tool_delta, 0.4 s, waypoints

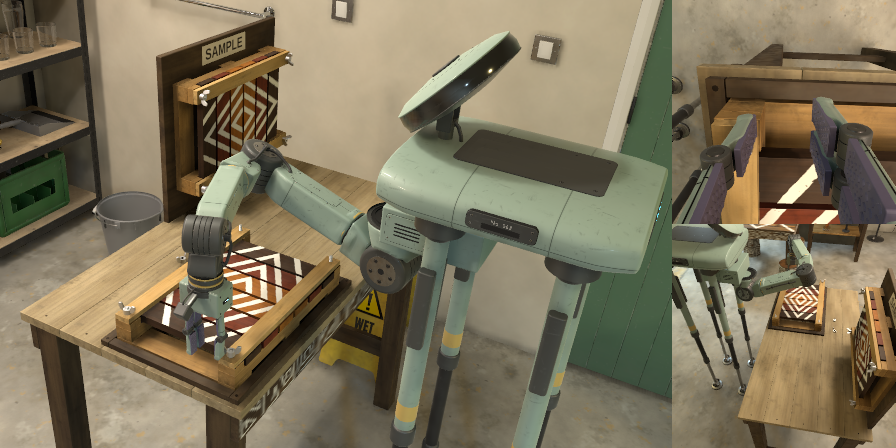R -180 907 1101, 0 100 0, -90 0 43, 40. Base. Camera 1006, 4 49 87, 100 -7 0

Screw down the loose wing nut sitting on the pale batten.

R461498500499500500499 B500500500
